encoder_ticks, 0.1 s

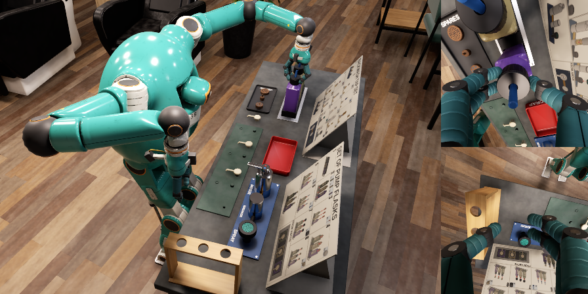R joints 99 121 -78 126 -67 94 102, 269 -434 1092, 0 0 -100, -26 97 0, 36, tips 0 -27 145, 12 26 147, -12 26 147. L joints 71 77 -54 96 -87 96 11, 462 367 990, -3 2 -100, 92 -40 -4, 34, tips 0 26 145, 12 -24 147, -12 -25 146. Torso joints 483. Base. Camera 572 -1028 1866, -22 69 -69, 95 31 0
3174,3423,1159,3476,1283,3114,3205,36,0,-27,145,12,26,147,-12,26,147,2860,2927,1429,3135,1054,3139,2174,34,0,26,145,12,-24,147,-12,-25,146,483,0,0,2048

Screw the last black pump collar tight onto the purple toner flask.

3174,3423,1159,3476,1284,3114,3205,36,0,-27,145,12,26,146,-12,26,147,2856,2927,1433,3147,1044,3139,1933,19,0,8,138,12,-9,142,-12,-12,142,483,0,0,2048
